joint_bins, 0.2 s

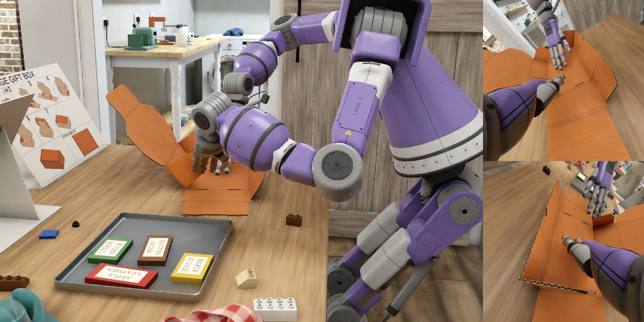R joints 111 47 -116 110 81 -41 -16, 416 -122 793, -3 -23 -97, 18 96 -23, 31, tips 56 104 74, 27 143 97, 4 156 99, -17 145 98. L joints 36 36 -10 114 64 -88 -42, 414 188 817, -2 5 -100, -36 93 6, 28, tips 55 -104 74, 27 -142 99, 3 -152 103, -18 -145 97. Torso joints 416. Base. Camera 164 1383 1248, 15 -95 -29, -99 -16 1

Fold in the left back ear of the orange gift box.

128 128 128 128 128 128 128 43 128 128 128 128 128 128 128 128 128 128 128 128 139 114 111 118 113 132 133 78 128 128 128 127 129 131 128 128 128 128 128 128 128 128 128 128
